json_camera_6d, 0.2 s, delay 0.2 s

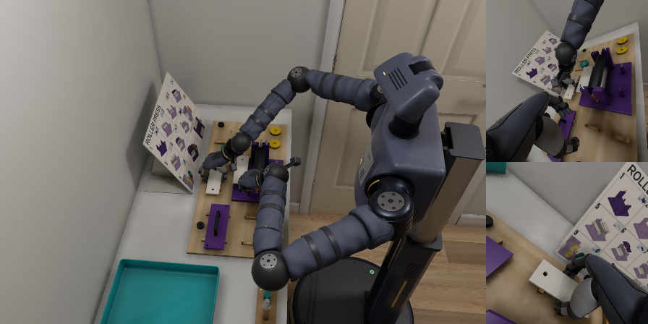R -111 67 1731, 1 68 73, -100 -6 7, 49, tips 15 14 125, 24 78 126, 6 78 126, -10 40 66, -21 40 59. L 40 104 1486, 0 68 74, 64 56 -52, 46, tips 15 -16 124, 24 -77 125, 6 -77 125, -10 -40 66, -21 -40 59. Base. Camera 2147, 0 -68 -73
{"right": {"position": [-0.111, 0.067, 1.731], "rotation": [-0.089, 0.730, -0.677, -0.996, -0.058, 0.068], "gripper": 0.049, "thumb": [0.015, 0.014, 0.125], "index": [0.024, 0.078, 0.126], "middle": [0.006, 0.078, 0.126], "ring": [-0.010, 0.040, 0.066], "little": [-0.021, 0.040, 0.059]}, "left": {"position": [0.040, 0.104, 1.486], "rotation": [0.766, -0.473, 0.435, 0.643, 0.565, -0.518], "gripper": 0.046, "thumb": [0.015, -0.016, 0.124], "index": [0.024, -0.077, 0.125], "middle": [0.006, -0.077, 0.125], "ring": [-0.010, -0.040, 0.066], "little": [-0.021, -0.040, 0.059]}, "base": [0.000, 0.000, 0.000]}

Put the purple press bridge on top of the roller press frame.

{"right": {"position": [-0.111, 0.065, 1.729], "rotation": [-0.089, 0.730, -0.678, -0.996, -0.059, 0.068], "gripper": 0.032, "thumb": [0.015, 0.022, 0.123], "index": [0.023, 0.073, 0.125], "middle": [0.006, 0.073, 0.124], "ring": [-0.010, 0.040, 0.064], "little": [-0.022, 0.040, 0.058]}, "left": {"position": [0.040, 0.104, 1.486], "rotation": [0.766, -0.473, 0.435, 0.643, 0.565, -0.518], "gripper": 0.046, "thumb": [0.015, -0.015, 0.124], "index": [0.024, -0.077, 0.125], "middle": [0.007, -0.078, 0.125], "ring": [-0.010, -0.040, 0.066], "little": [-0.022, -0.040, 0.059]}, "base": [0.000, 0.000, 0.000]}
